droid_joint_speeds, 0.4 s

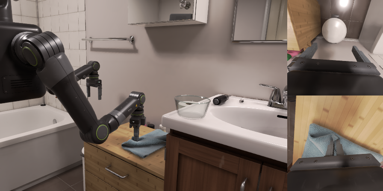R joints 24 9 88 10 -111 67, 527 -257 35, 0 0 -100, 88 48 0, 7. L joints 49 11 68 14 -115 8, 641 235 156, 0 0 -100, 0 100 0, 110. Torso joints 568. Camera -243 -932 479, 75 62 -21, 64 -77 3

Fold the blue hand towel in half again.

[0.01, 0.01, 0.04, 0.01, -0.04, 0.01, 0.94, 0.00, 0.00, 0.00, 0.00, 0.00, 0.00, 0.00, 0.000]
